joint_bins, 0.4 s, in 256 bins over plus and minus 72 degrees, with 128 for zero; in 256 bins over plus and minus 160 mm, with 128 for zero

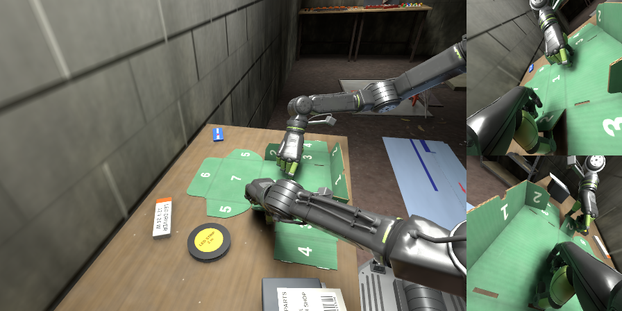R joints 44 16 -43 67 69 -73 -58, 521 -52 798, 1 -1 -100, 9 100 -1, 25, tips 16 19 106, 16 75 107, 6 44 74, -10 41 66, -22 39 60. L joints 60 41 -78 73 106 -33 -54, 579 152 828, 20 -15 -97, -45 86 -22, 26, tips 17 -18 106, 16 -75 108, 6 -44 74, -10 -40 66, -21 -39 59. Torso joints 442. Base. Camera 472 654 1356, 28 -78 -56, -95 -30 -6

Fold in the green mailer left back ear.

128 128 128 128 128 128 128 97 128 128 128 128 128 128 128 128 128 128 128 128 128 128 128 139 123 118 132 117 129 149 68 128 128 128 128 128 128 128 128 128 128 128 128 128 128 128 129 128 128 128
